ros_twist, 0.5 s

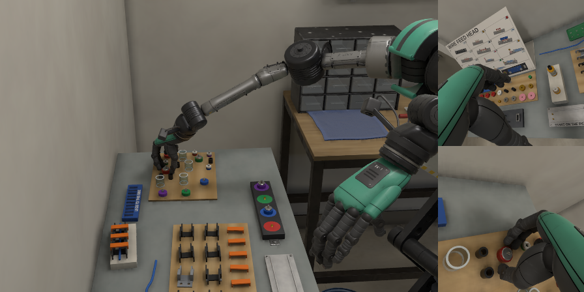R 555 -629 21, 1 0 -100, 39 -92 0, 30, tips 15 25 124, 23 69 125, 7 69 125, -10 40 66, -22 39 60. L 564 191 321, 0 0 -100, -100 0 0, 96, tips 15 12 123, 21 -106 124, 4 -106 125, -13 -107 122, -28 -104 102. Base. Camera 1029 693 827, -39 -79 -47, -90 44 0

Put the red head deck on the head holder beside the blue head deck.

right_twist: {linear: {x: 0.000, y: 0.001, z: -0.003}, angular: {x: -0.01, y: 0.00, z: 0.00}}
right_gripper: {position: 0.021}
right_thumb: {thumb_x: 0.000, thumb_y: 0.009, thumb_z: -0.002}
right_index: {index_x: -0.001, index_y: -0.010, index_z: 0.000}
right_middle: {middle_x: 0.001, middle_y: -0.008, middle_z: -0.001}
right_ring: {ring_x: 0.000, ring_y: 0.000, ring_z: 0.000}
right_little: {little_x: 0.000, little_y: 0.000, little_z: 0.000}
left_twist: {linear: {x: 0.000, y: 0.000, z: 0.000}, angular: {x: 0.00, y: 0.00, z: 0.00}}
left_gripper: {position: 0.096}
left_thumb: {thumb_x: 0.000, thumb_y: 0.000, thumb_z: 0.000}
left_index: {index_x: 0.000, index_y: 0.000, index_z: 0.000}
left_middle: {middle_x: 0.000, middle_y: 0.000, middle_z: 0.000}
left_ring: {ring_x: 0.000, ring_y: 0.000, ring_z: 0.000}
left_little: {little_x: 0.000, little_y: 0.000, little_z: 0.000}
cmd_vel: {linear: {x: 0.000, y: 0.000}, angular: {z: 0.000}}
